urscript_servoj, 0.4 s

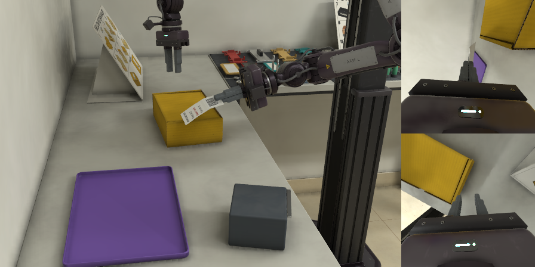R joints 60 46 -79 93 -73 -13 97, 457 -173 141, -2 17 -98, 57 -81 -15, 30. L joints -23 32 -55 109 63 -3 -73, 375 155 152, 96 7 -25, -25 -1 -97, 0. Torso joints 882. Base. Camera 624 1318 594, -15 -90 -42, -99 17 0
servoj([1.0398, 0.7951, -1.3727, 1.6179, -1.2792, -0.2333, 1.6853]) # right
rq_move(184) # right
servoj([-0.4037, 0.5552, -0.9667, 1.8994, 1.0964, -0.0597, -1.2824]) # left
rq_move(255) # left
set_torso([0.882])
set_base([0.000, 0.000, 0.0000])

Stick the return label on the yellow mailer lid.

servoj([-0.3124, 0.1960, -1.0493, 1.6897, 1.1480, -0.0122, -1.4576]) # left
set_base([0.000, 0.000, 0.0001])
